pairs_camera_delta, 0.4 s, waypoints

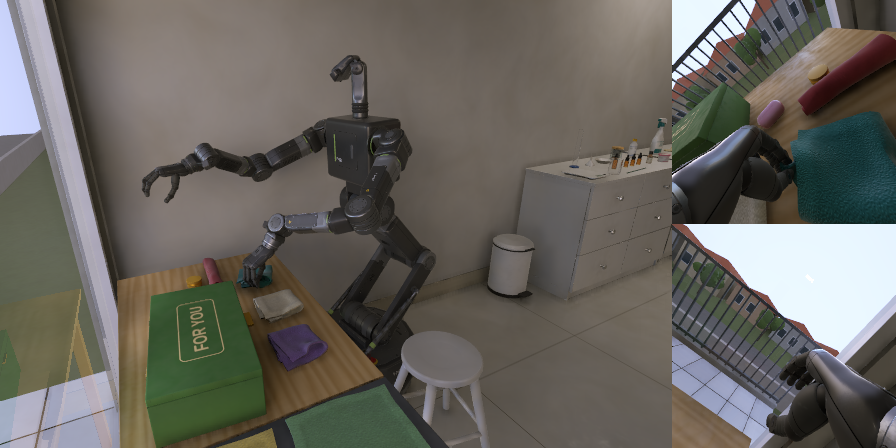R -615 -96 1382, -41 91 6, -74 -30 -60, 50, tips 15 14 125, 21 79 125, 4 79 125, -13 79 122, -28 82 110. L -281 202 1403, 1 94 35, 86 -19 47, 0, tips 17 -43 122, 21 -59 126, 4 -54 124, -13 -52 121, -28 -54 110. Base. Camera 1419, -1 -94 -35

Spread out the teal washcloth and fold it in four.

R: position x=+0 y=+0 z=+0 grip=-1 thumb thumb_x=+0 thumb_y=+0 thumb_z=+0 index index_x=+0 index_y=-1 index_z=+0 ring ring_x=+0 ring_y=+0 ring_z=+0 little little_x=+0 little_y=-1 little_z=+0 | L: position x=+2 y=-20 z=-13 rotation rx=+0.0 ry=+0.0 rz=-0.1 thumb thumb_x=+2 thumb_y=-24 thumb_z=-12 index index_x=-1 index_y=+20 index_z=-8 middle middle_x=+0 middle_y=+6 middle_z=-2 little little_x=+0 little_y=+1 little_z=+0 | base forward=+0 left=+0 turn_left=+0.0
